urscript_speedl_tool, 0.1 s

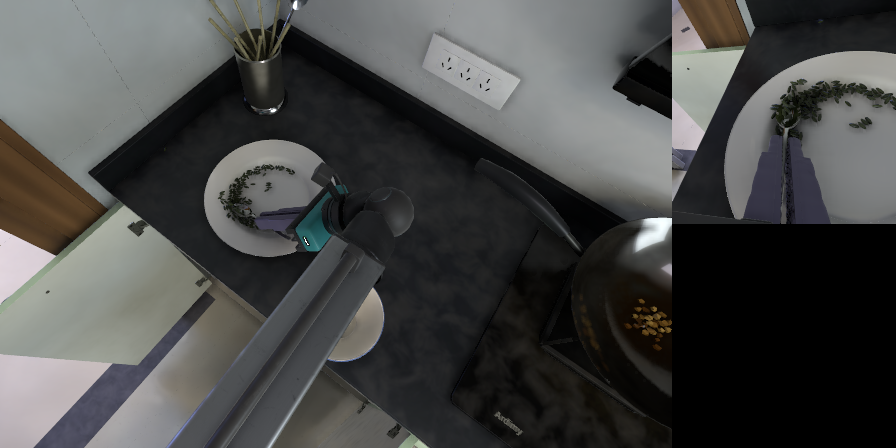R -95 632 280, -76 62 21, 49 33 81, 5. Camera 676, 6 91 40, 100 -7 0

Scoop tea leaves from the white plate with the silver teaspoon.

speedl(in_tool([0.033, 0.005, -0.056, -0.06, 0.39, -0.41]), a=5)
rq_move(255)
